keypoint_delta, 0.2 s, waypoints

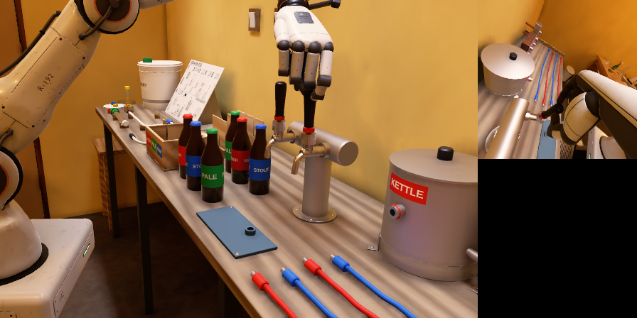R 150 161 891, -1 100 0, 18 0 -98, 16, tips 24 40 154, 25 90 156, 9 64 89, -15 61 79, -31 59 72. Base. Camera 467, 0 31 95, 100 -1 0

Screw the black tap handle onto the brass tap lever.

R500499499491500504512500500t499496500i499503500m500499501r500500500l501499500 B500500500
